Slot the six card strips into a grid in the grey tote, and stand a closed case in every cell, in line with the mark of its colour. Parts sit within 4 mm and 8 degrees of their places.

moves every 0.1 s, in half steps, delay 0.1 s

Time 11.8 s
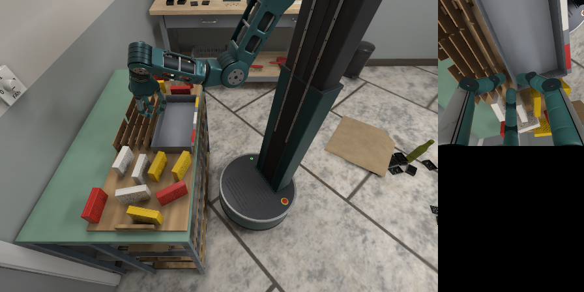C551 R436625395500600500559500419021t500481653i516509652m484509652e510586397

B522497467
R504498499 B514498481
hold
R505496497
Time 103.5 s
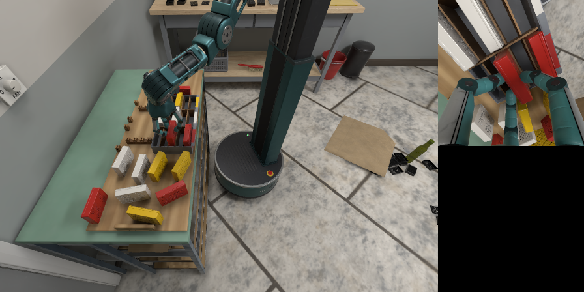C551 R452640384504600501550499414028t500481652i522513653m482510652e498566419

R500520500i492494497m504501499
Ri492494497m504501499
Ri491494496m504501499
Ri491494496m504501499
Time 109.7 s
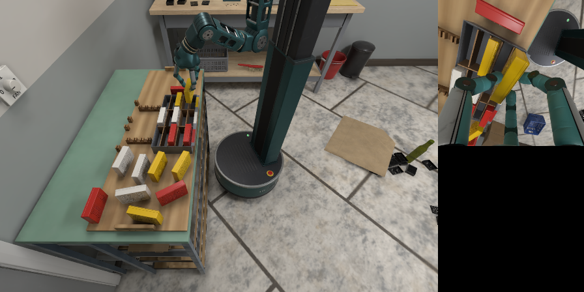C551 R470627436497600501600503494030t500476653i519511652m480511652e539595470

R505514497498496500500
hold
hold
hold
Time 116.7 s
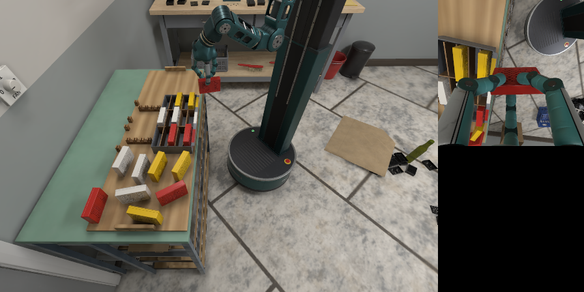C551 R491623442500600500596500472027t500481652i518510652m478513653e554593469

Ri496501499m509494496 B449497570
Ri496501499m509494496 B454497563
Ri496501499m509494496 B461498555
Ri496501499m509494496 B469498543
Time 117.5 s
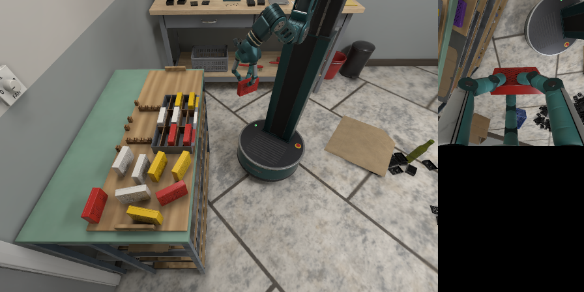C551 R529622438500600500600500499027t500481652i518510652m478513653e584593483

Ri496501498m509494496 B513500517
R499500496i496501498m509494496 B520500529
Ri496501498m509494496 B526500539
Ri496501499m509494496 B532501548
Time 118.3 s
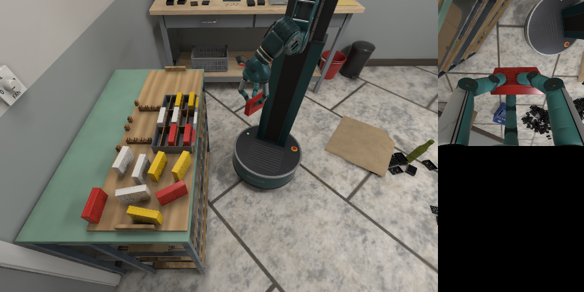C551 R534622404500600500598500521027t500481652i518510652m478513653e579593462

Ri496501499m509494496 B555504580
Ri496501499m509494496 B557505581
Ri496501499m509494496 B559505583
Ri496501499m509494496 B560505583
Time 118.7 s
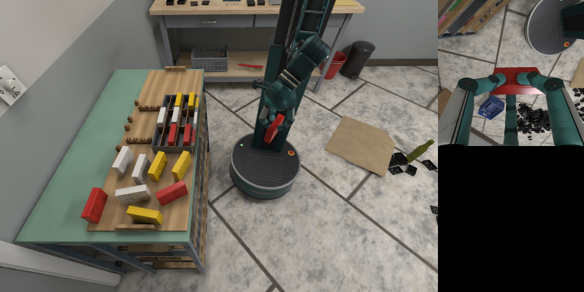C551 R548623369500600500590500543027t500481652i518510652m478513653e579593438

Ri496501499m509494496 B560505583
R502500498i496501499m509494496 B558505582
Ri496501499m509494496 B557505579
Ri496501499m509494496 B555505574
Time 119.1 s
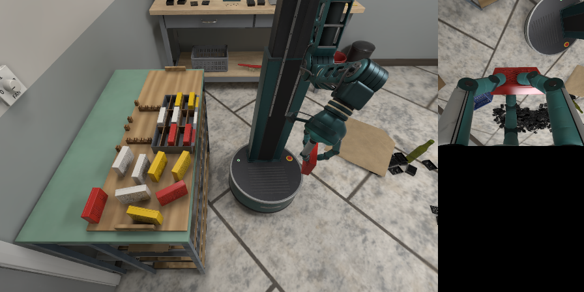C551 R572623337500600500577500564027t500481652i518510652m478513653e585593412

R502498502i496501499m509494496 B551504569
Ri496500499m509494496 B546504562
Ri496500499m509494496 B542503556
Ri496500499m509494496 B537503548
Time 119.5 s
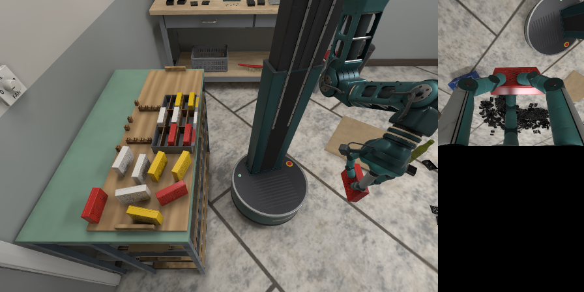C551 R598623316500600500562500578027t500481652i518510652m478513653e595593391

Ri496501499m509494496 B531502541
Ri496501499m509494496 B525502532
R498498502i496501499m509494496 B518501522
Ri496501499m509494496 B511501514
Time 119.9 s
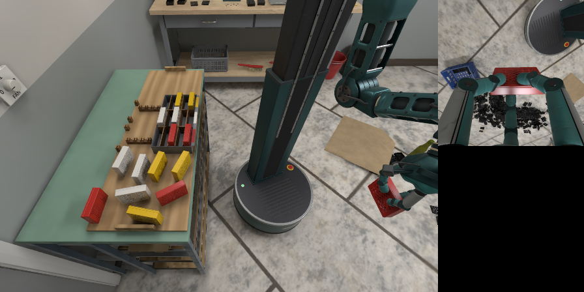C551 R614623306500600500553500585027t500481652i518510652m478513653e603593379

R495498503i496501499m509494496
Ri496501499m509494496 B501501499
Ri496500499m509494496 B502501493
Ri496500499m509494496 B505501487
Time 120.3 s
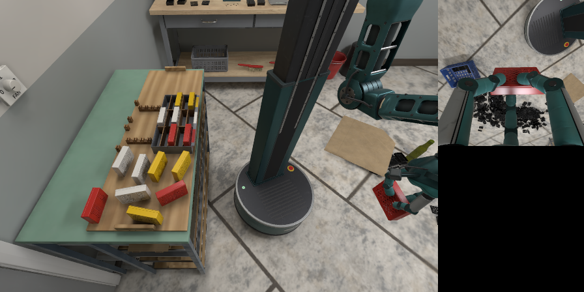C551 R615623304500600500552500585027t500481652i518510652m478513653e605593376

Ri496500499m509494496 B508501479
Ri496501499m509494496 B510501471
Ri496501499m509494496 B512501464
R498500500i496501499m509494496 B514501459
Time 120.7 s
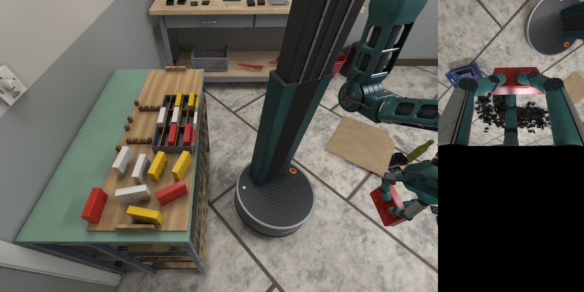C551 R610623300500600500557500582027t500481652i518510652m478513653e604593373

Ri496501499m509494496 B516500452
Ri496501499m509494496 B518500445
Ri496501499m509494496 B520500439
R498500498i496501499m509494496 B522500434
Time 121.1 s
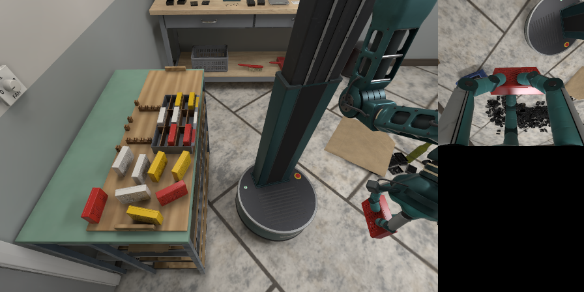C551 R598622292500600500567500574027t500481652i518510652m478513653e602593365

Ri496501499m509494496 B523499427
Ri496501499m509494496 B525499422
Ri496501499m509494496 B526498419
R498500502500502500500i496501499m509494496 B528498414
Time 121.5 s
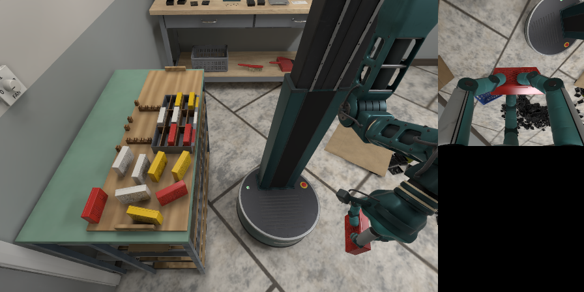C551 R579622284500600500580500560027t500481652i518510652m478513653e597593355

Ri496501499m509494496 B528498411
Ri496501499m509494496 B529497410
Ri496501499m509494496 B531497406
Ri496501499m509494496 B532497406
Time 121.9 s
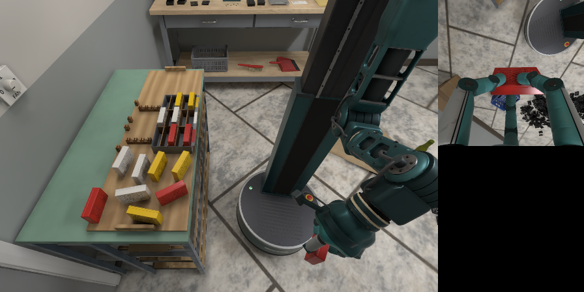C551 R553623279500600500592500538027t500481652i518510652m478513653e588593345

Ri496501499m509494496 B532496406
Ri496501499m509494496 B532496406
Ri496501499m509494496 B532496407
Ri496501499m509494496 B532496408
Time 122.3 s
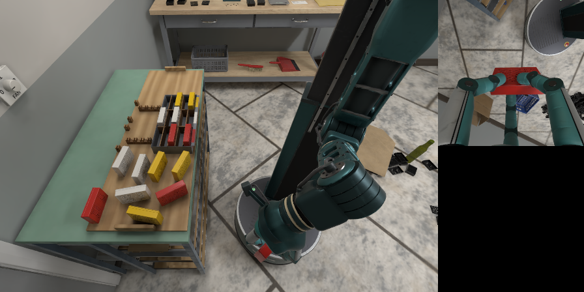C551 R524623281500600500599500513027t500481652i518510652m478513653e575593335

Ri496501499m509494496 B532496409
Ri496501499m509494496 B531496412
Ri496501499m509494496 B531496415
R500500500i496501499m509494496 B530496418
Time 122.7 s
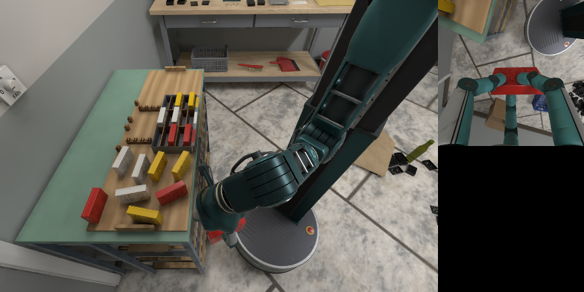C551 R497623291500600500599500487027t500481652i518510652m478513653e560593329

Ri496501499m509494496 B529496421
Ri496501499m509494496 B528497424
Ri496501499m509494496 B527497428
Ri496501499m509494496 B526497430
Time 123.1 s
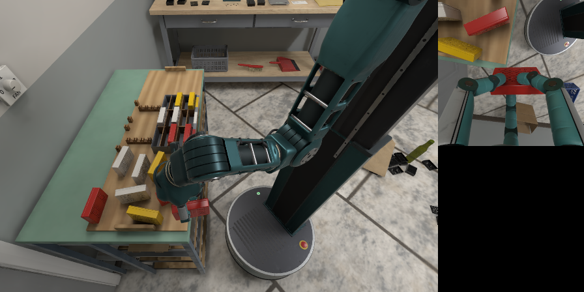C551 R475623305500600500593500464027t500481652i518510652m478513653e546593328

Ri496501499m509494496 B525497434
Ri496501499m509494496 B523497439
R500500500i496501499m509494496 B521497444
Ri496501499m509494496 B519498448
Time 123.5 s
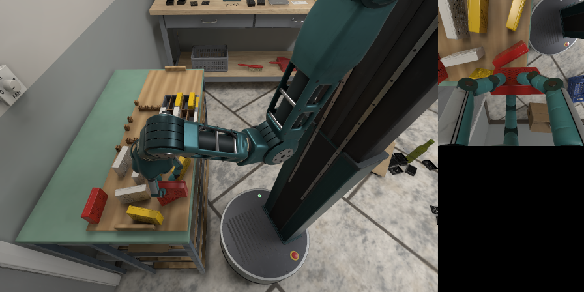C551 R460623321500600500584500446027t500481652i518510652m478513653e533593329

Ri496501499m509494496 B517498453
Ri496501499m509494496 B515498457
Ri496501499m509494496 B514498462
Ri496501499m509494496 B512498468
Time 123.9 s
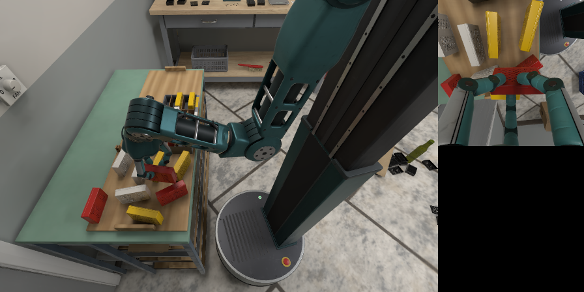C551 R451623333500600500575500434027t500481652i518510652m478513653e524593331

R500500498500498500500i496501499m509494496 B509498474
Ri496501499m509494496 B507498479
Ri496501499m509494496 B505498485
R502498498i496501499m509494496 B503498490
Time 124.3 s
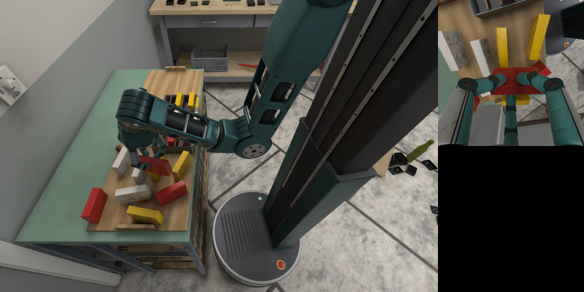C551 R447623340500600500571500430027t500481652i518510652m478513653e519593333

Ri496501499m509494496
Ri496501499m509494496
Ri496501499m509494496
Ri496501499m509494496
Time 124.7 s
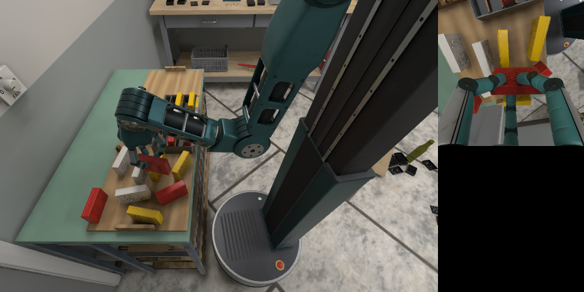C551 R447623341500600500571500429027t500481652i518510652m478513653e518593333

Ri496501499m509494496
Ri496501499m509494496
Ri496501499m509494496
Ri496501499m509494496
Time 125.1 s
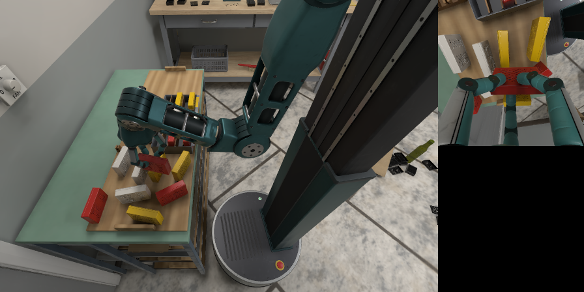C551 R446623341500600500570500429027t500481652i518510652m478513653e518593334

Ri496501499m509494496
Ri496501499m509494496
Ri496501499m509494496 B500500500
R499498506500504500500i496501499m509494496
R498498512500512500500i496501499m509494496
R497498524500522500500i496501499m509494496
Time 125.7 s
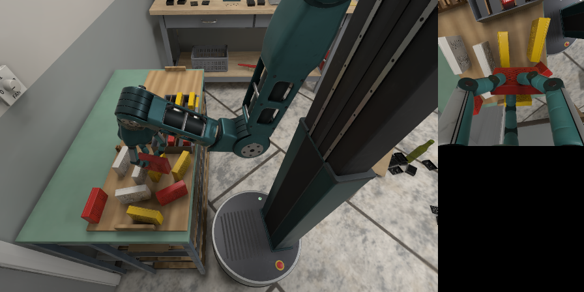C551 R446622342500600500569500427027t500481652i518510652m478513653e518593334

R495498536498530500500i496501499m509494496
R493498548498540500500i496501499m509494496
R493498558500550500500i496501499m509494496
R492498564500556500500i496501499m509494496
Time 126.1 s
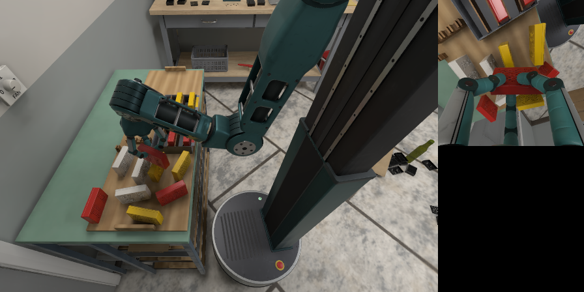C551 R445622350500600499548499413027t500481652i518510652m478513653e514593335

R491500566498556500500i496501499m509494496
R491502566500554500500i496501499m509494496
R491502568500556500500i496501499m509494496
R491502568500556502500i496501499m509494496
